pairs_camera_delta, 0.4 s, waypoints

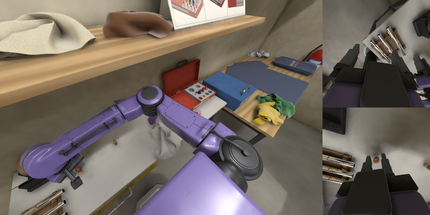R -360 259 458, -22 57 79, 44 -67 61, 30. L -465 364 253, 1 67 74, 21 -73 66, 94. Base. Head -38 48. Camera 553, 0 -67 -74

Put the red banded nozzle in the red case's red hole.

R: position x=+0 y=+6 z=+5 rotation rx=+0.3 ry=+0.5 rz=-0.5 grip=+10 | L: position x=+0 y=+0 z=+0 rotation rx=+0.1 ry=+0.2 rz=+0.1 | base forward=+0 left=+0 turn_left=+0.0
